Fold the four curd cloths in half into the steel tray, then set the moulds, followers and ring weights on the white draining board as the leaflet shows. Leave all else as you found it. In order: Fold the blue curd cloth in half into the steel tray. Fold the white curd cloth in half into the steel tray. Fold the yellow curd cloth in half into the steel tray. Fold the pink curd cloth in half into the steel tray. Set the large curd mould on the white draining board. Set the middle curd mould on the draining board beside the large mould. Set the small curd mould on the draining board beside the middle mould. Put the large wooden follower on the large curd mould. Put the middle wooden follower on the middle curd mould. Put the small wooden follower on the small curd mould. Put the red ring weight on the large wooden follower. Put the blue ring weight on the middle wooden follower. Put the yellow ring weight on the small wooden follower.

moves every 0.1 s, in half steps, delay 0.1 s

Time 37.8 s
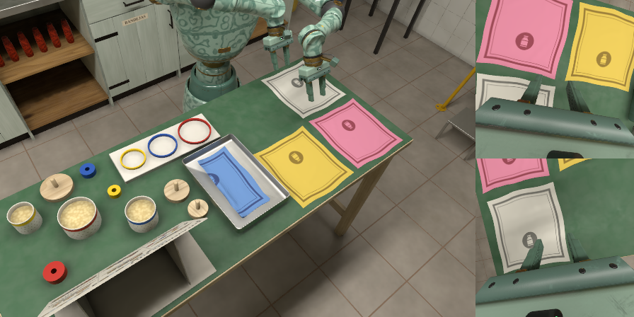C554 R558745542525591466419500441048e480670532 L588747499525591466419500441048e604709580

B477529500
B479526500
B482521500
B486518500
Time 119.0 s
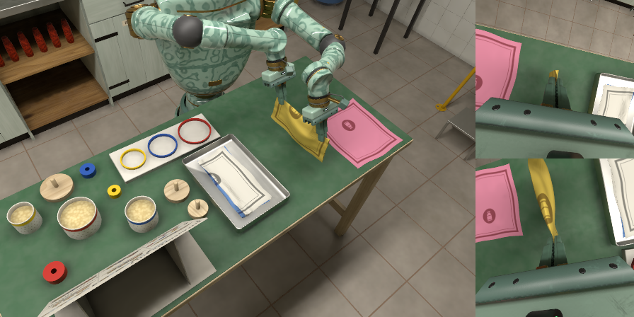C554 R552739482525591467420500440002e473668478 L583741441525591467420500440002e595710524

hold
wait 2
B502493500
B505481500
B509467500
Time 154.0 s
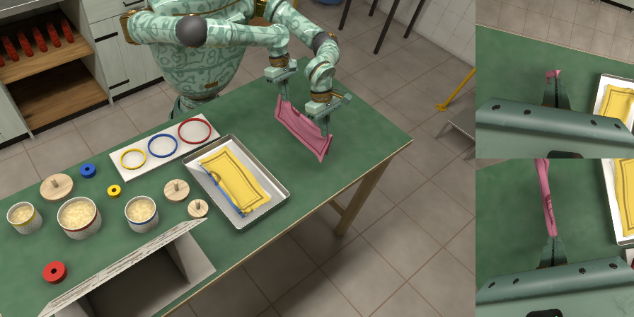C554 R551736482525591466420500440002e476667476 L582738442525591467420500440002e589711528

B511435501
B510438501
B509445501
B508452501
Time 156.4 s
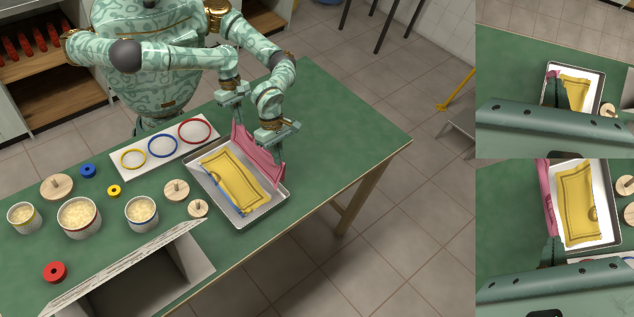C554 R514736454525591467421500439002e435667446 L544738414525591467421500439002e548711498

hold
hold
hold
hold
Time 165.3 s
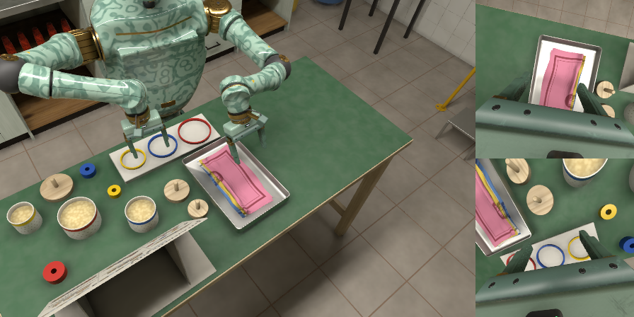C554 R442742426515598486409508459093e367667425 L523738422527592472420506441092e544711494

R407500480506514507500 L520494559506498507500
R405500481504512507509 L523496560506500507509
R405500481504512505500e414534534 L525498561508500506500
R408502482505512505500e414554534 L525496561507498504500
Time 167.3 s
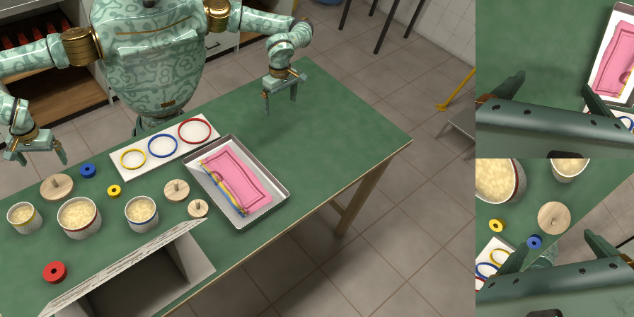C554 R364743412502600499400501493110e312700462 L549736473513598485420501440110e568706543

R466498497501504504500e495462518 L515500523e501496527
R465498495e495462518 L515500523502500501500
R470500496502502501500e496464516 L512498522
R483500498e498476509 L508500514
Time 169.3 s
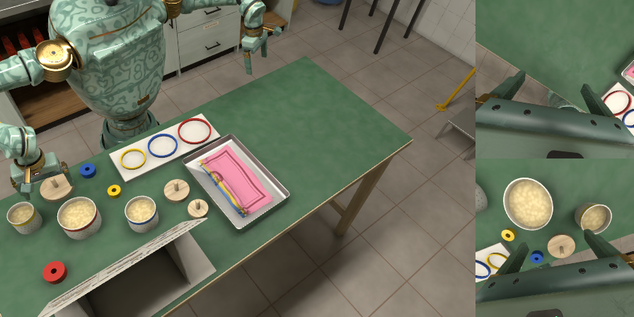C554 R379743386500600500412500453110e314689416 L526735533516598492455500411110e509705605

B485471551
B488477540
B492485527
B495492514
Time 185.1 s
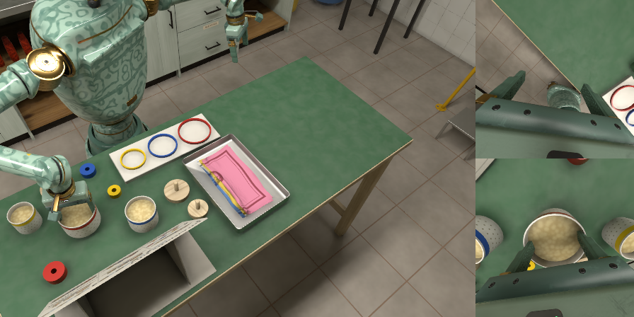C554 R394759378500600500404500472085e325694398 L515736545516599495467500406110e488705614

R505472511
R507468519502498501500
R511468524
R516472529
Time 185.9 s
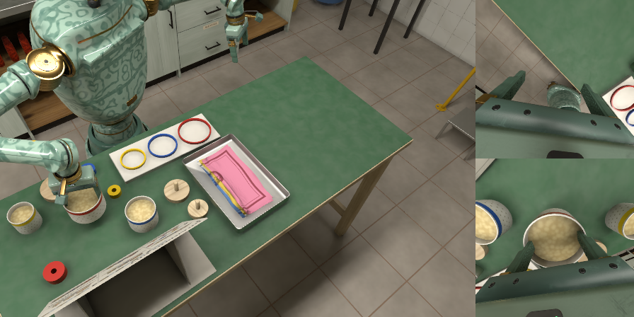C554 R399751387499600501404500471085e328695396 L515736545516599495467500406110e488705614

R545488564
R546490570
R547494572
R547494574
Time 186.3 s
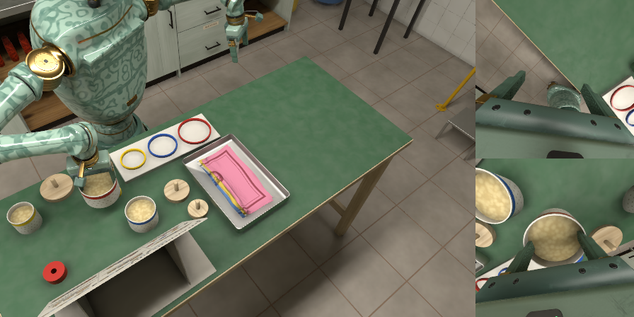C554 R408750400499600500404499471085e337701392 L515736545516599495467500406110e488705614

R546496575
R544496575
R544496575499500498500
R544496577
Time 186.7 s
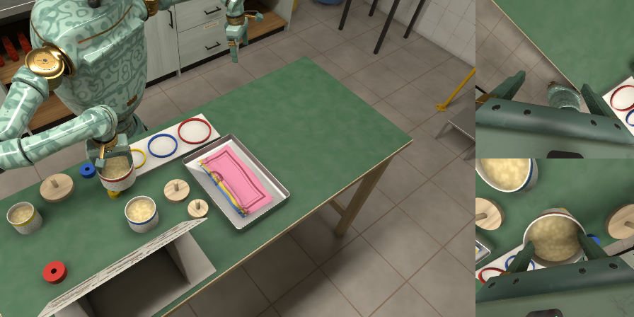C554 R418750415499600500404499472085e352709389 L515736545516599495467501406110e488705614

R546496575
R545496573
R544496569e591504512
R545496564e585494514
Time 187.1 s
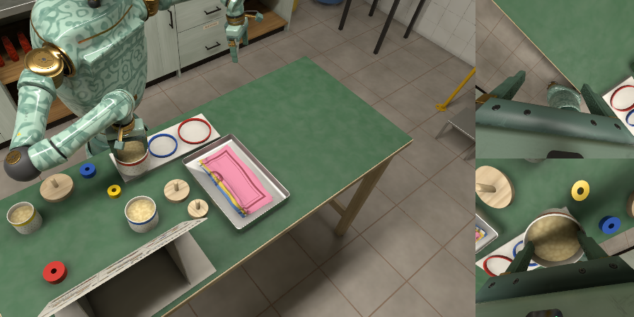C554 R428750431500600500404500472085e371714389 L515736545516599495467501406110e488705614

R545494558
R544496554e572492520
R543498550e568490523
R541498545
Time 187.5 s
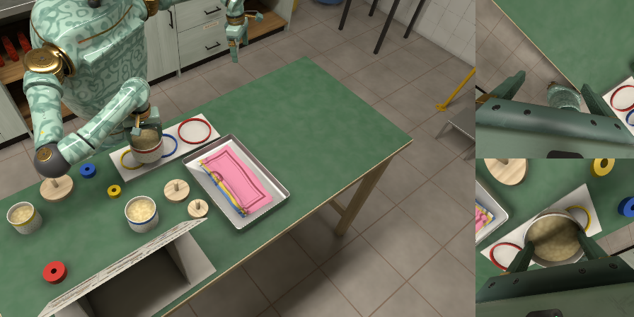C554 R438750445500600500404500472085e392712394 L515736545516599495467501406110e488705614

R540498539
R534498534
R531498531
R526498526
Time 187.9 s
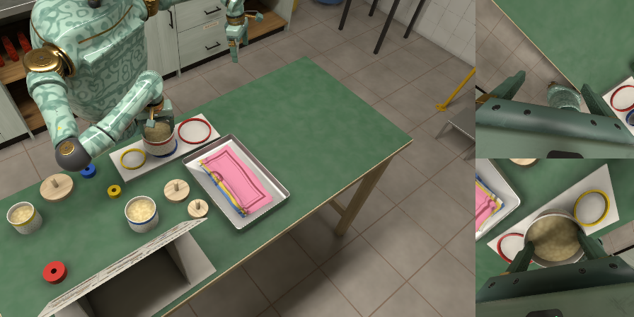C554 R447750453500600500404500472085e402713399 L515736545516599495467500406110e488705614

R520498521
R511496511
hold
hold
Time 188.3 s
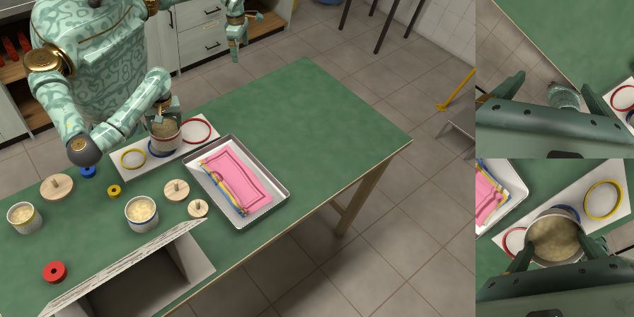C554 R450751456500600500404500472085e406713401 L515736546516599495467500406110e488705614

R498496501
hold
hold
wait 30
R508496508
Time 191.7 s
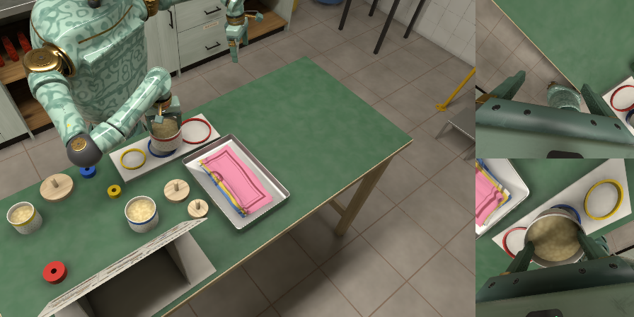C554 R450751456500600500404500471085e406713401 L515736546516599495467500406110e488705614

R519496516
R529496521
R537498527
R544500531
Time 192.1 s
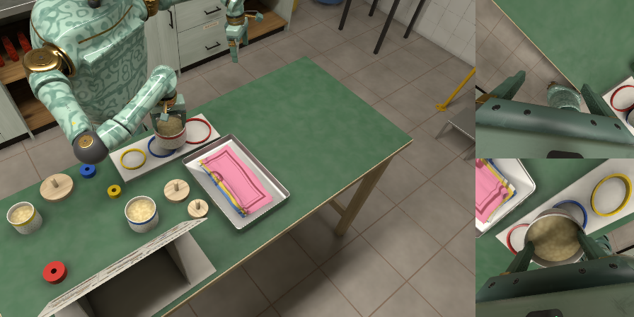C554 R455751459500600500404500472085e410712404 L515736546516599495467500406110e488705614

R546502533e543480534
R547502535
R545502535499500498500
R543506534
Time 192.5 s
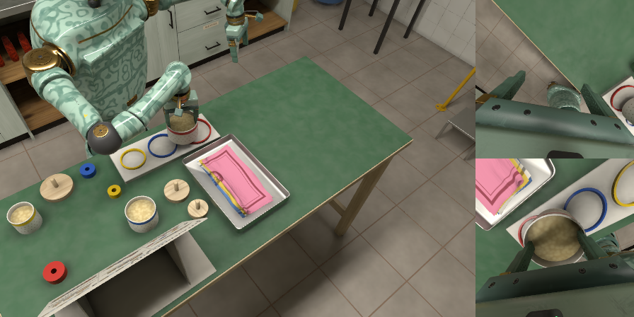C554 R465752466500600500404500471085e418710411 L515736546516599495467500406110e488705614

R537506529
R529506523
R522504519
R511500511
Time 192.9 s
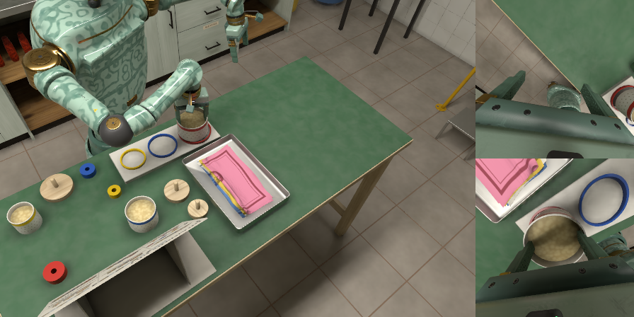C554 R473754472500600500404500471085e424710418 L515736546516599495467500406110e488705614

hold
hold
hold
hold
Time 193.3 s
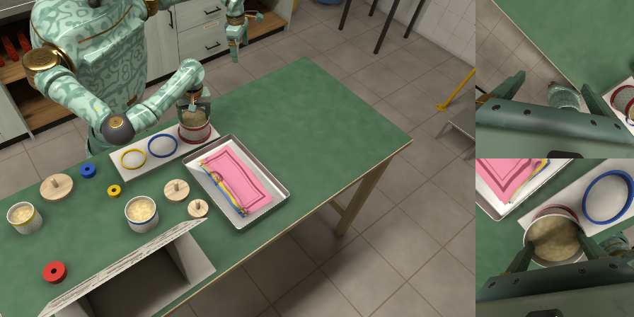C554 R474755473500600500404500471085e426710419 L515736546516599495467500406110e488705614

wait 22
R498496501
R498498501
R498500501
R498502501
R498504501
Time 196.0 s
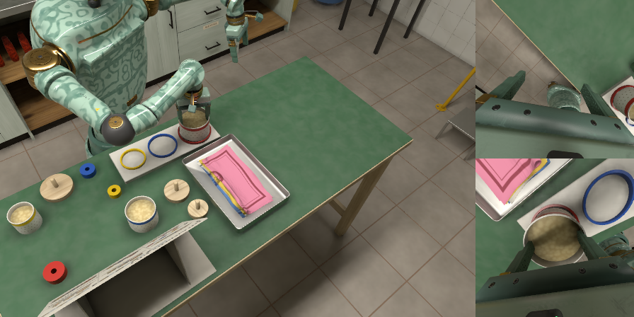C554 R474756473500600500404500471085e425711419 L515736546516599495467500406110e488705614

R498506501
R498506501
R498504501
R498502501
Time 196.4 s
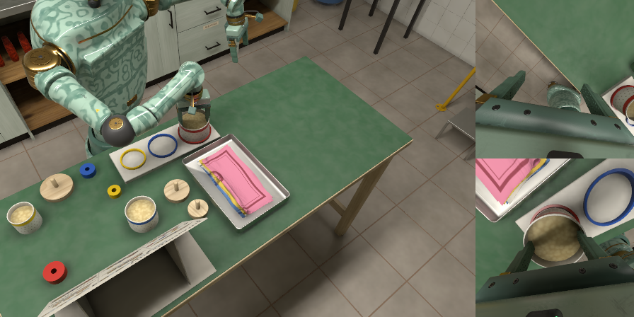C554 R474757473500600500404500471085e425712419 L515736546516599495467500406110e488705614

R498504501
hold
R498506501
R498500501
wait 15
R500500500500500500490
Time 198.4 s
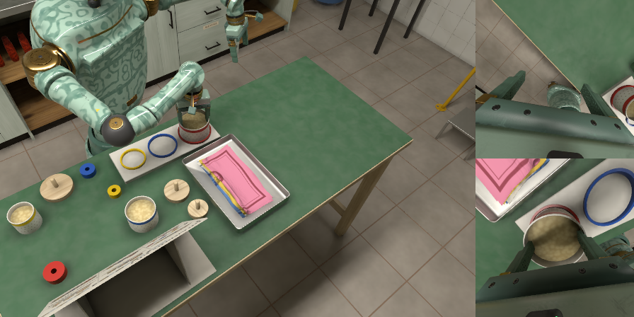C554 R473757473500600500404500471085e425712419 L515736546516599495467500406110e488705614

R498500501500500500490
hold
R500498500500500500497
hold
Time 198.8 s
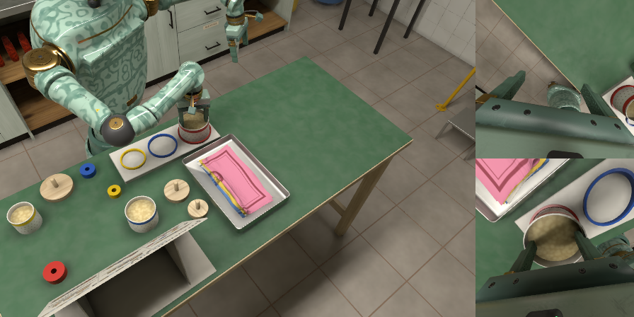C554 R473757473500600500404500471075e425712419 L515736546516599495467500406110e488705614

hold
hold
hold
R498484501
R498468499
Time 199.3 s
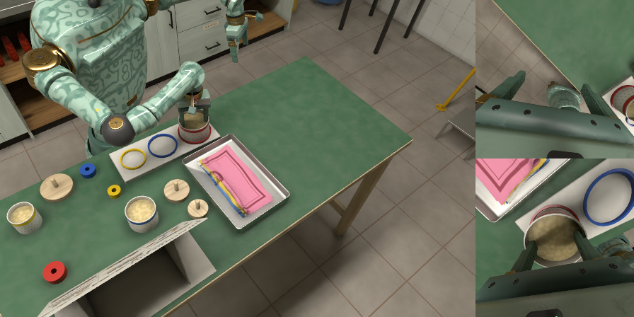C554 R474757473500600500404500471072e425712419 L515736546516599495467500406110e488705614

R499462498
R496464495500502500500
R492468477
R485474454
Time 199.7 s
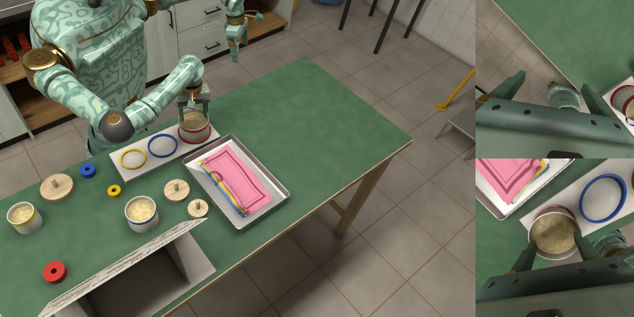C554 R473750472500600500404500472072e426707419 L515736546516599495467500406110e488705614

R477482434
R472486421e450494445
R469492417500498500500e443498445
R469498417500496500508e440498448
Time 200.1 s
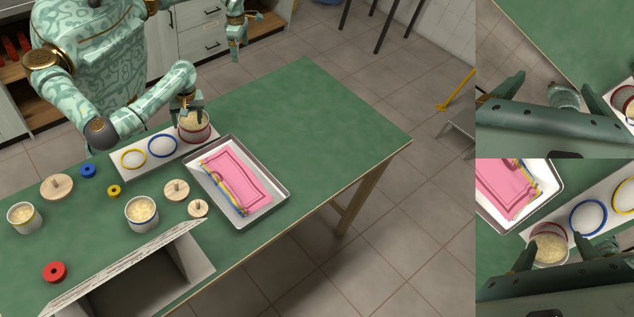C554 R468746458500600500404500472072e418704410 L515736546516599495467500406110e488705614

R468500415500494500500e437494451
R466500414500494500514e436494456
R463500413498494501500e432492458
R461500411499494502508e429492461
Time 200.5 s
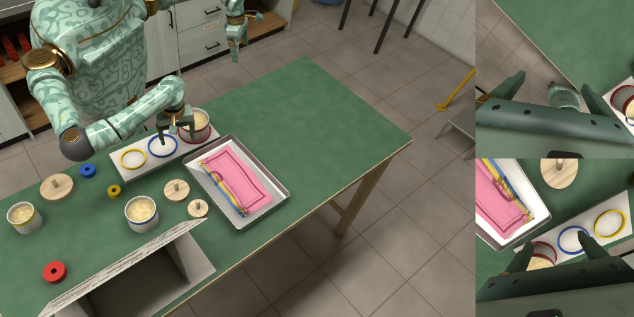C554 R462746440501600500405501468087e405704399 L515736546516599495467500406110e488705614

R461500411501494502500
R462502409500494500507
R462502409500494500500
R463502413498494501508
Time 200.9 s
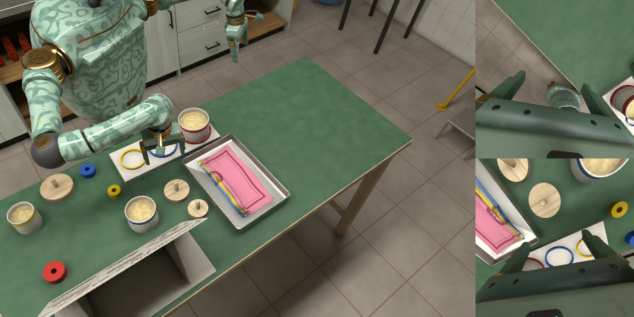C554 R454747421501600501407501464102e389702392 L515736546516599495467500406110e488705614

R464502416498494501500
R467502420500494500500
R471504425500496500500
R474506430498496501500
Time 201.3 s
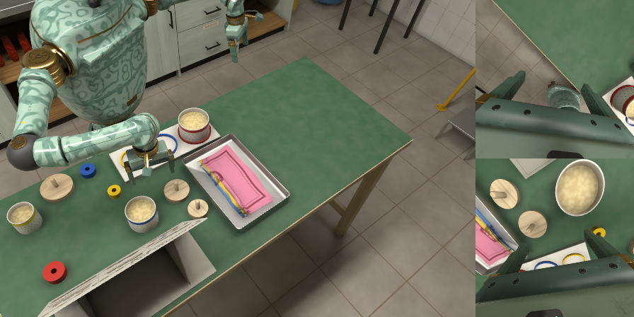C554 R447747403501600501409501459110e377700389 L515736546516599495467500406110e488705614

R476510436498496501500
R478514442
R482518449500498500500
R483518455500496500500
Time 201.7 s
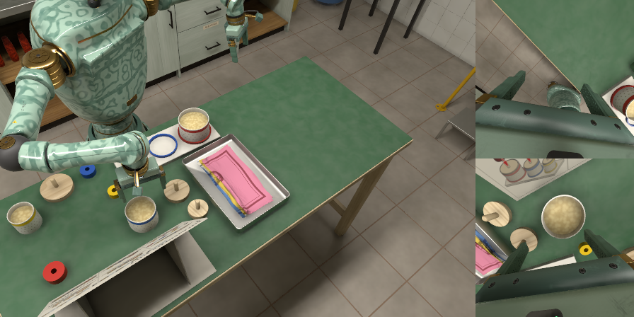C554 R442750390501600500410501457110e370700388 L515736546516599495467500406110e488705614

R487514462
R490512470
R493506483
R496502495
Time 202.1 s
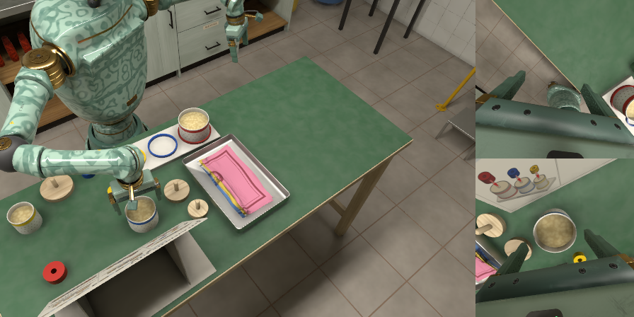C554 R440753383501600500410501456110e367701388 L515736546516599495467500406110e488705614

hold
hold
R500506500
R502512499
R502518499499498502500
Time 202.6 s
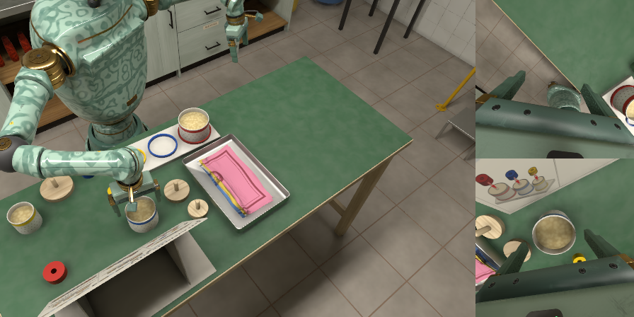C554 R440754382501600500410501456110e367701388 L515736546516599495467500406110e488705614

R502522499
R502528499
R501532502
R501532502
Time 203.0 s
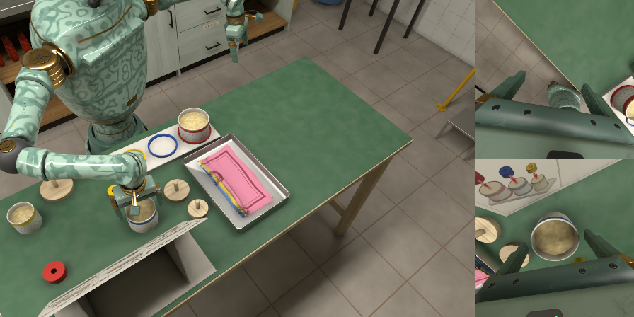C554 R440760382500600500411499455110e368703388 L515736546516599495467500406110e488705614

R498530501
R498528501
R498526501
R500520500
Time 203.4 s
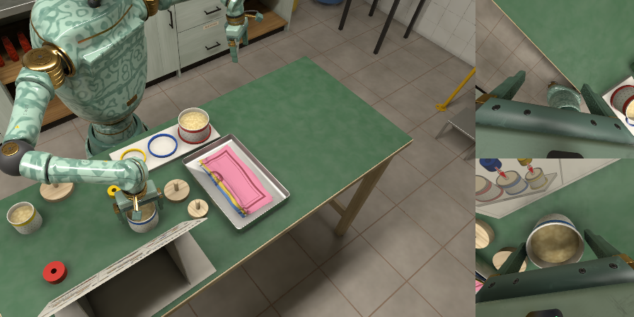C554 R440766382499600500411499455110e368705388 L515736546516599495467500406110e488705614

R500514500
R498508501
hold
hold
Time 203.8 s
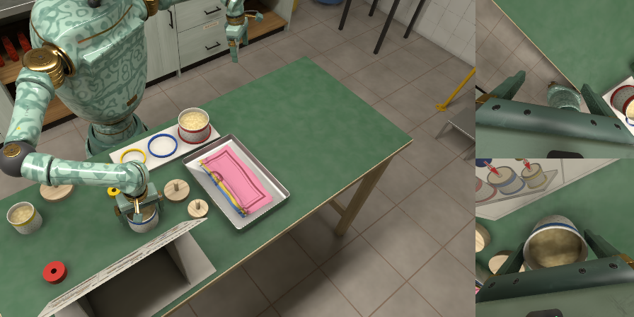C554 R440769382500600500411499455110e368707388 L515736546516599495467500406110e488705614

hold
R500500500500500500493
hold
R500500500500500500493
hold
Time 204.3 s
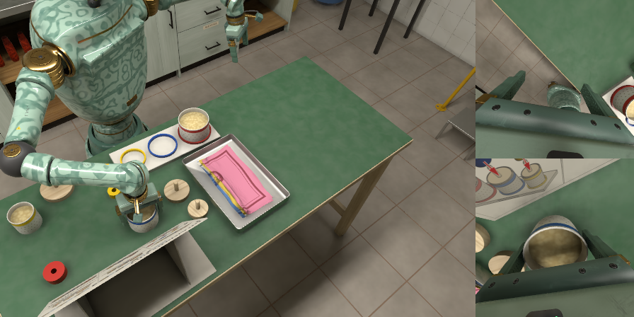C554 R440769382500600500411499455097e368707388 L515736546516599495467500406110e488705614

R498498501500500500493
hold
R499498502500500500493
hold
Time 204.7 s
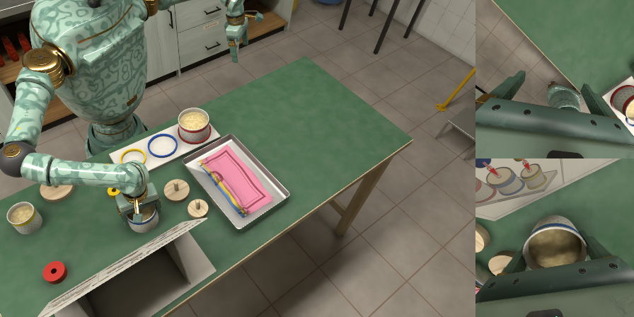C554 R440769382500600500411500455092e368707388 L515736545516599495467500406110e488705614

hold
R500498500500500500504
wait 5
R501486502
R499472502
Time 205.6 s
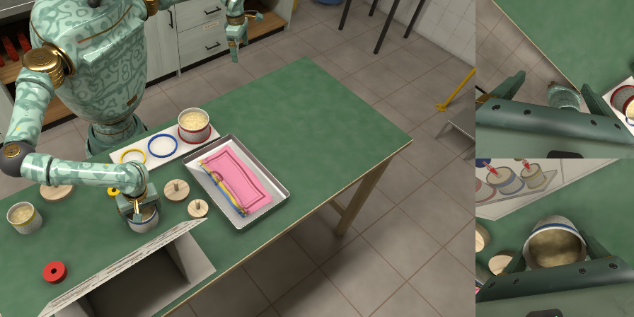C554 R440768382500600500411500455092e368707388 L515736545516599495467500406110e488705614

R499462502
R496460507
R494462516500502500500
R490470525500504500500
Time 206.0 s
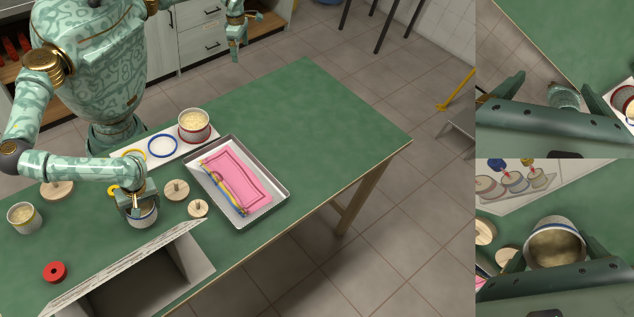C554 R440762383500600500411500455092e367704388 L515736545516599495467500406110e488705614

R487476543500504500500
R485480558500504500500
R485484566500504500500
R486490568502506499500
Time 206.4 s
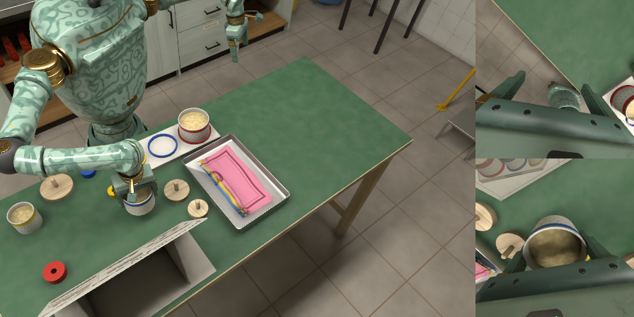C554 R437757393500600499409500458092e365703388 L515736545516599495467500406110e488705614

R488494570
R489496574500504500500
R493496579500504500500
R497496578502506501500
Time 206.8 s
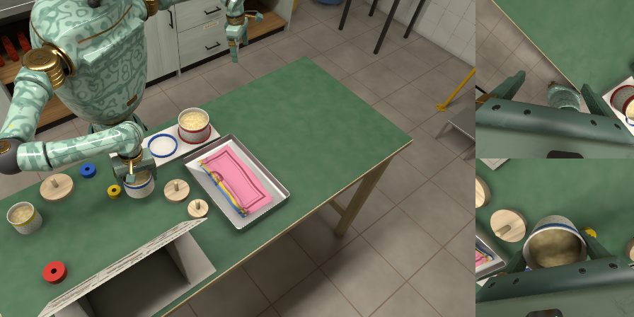C554 R435757410500600499408500462092e366704388 L515736545516599495467500406110e488705614

R499496577502506501500
R502496576500504500500e538516504
R508496575500504500500
R512498573500506500500
